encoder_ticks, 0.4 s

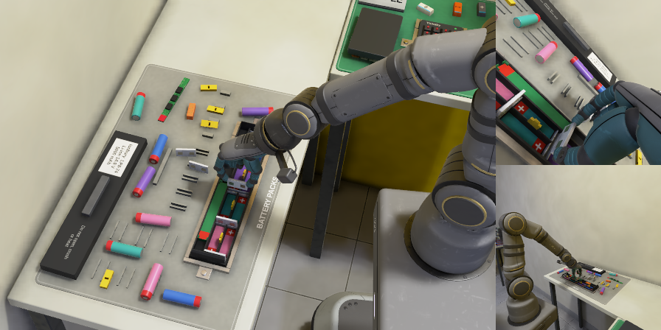R joints 21 -3 8 139 21 8 -22, 422 -60 45, 1 2 -100, 98 -18 0, 19, tips 13 17 104, 13 60 105, 5 37 53. Torso joints 429. Base. Camera 339 671 1049, 5 -60 -80, -99 -11 1
2285,2013,2139,3628,2291,2134,1799,19,13,17,104,13,60,105,5,37,53,429,0,0,2048

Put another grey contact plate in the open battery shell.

2281,2017,2136,3634,2301,2126,1790,4,15,33,101,15,44,101,5,37,53,429,0,0,2048
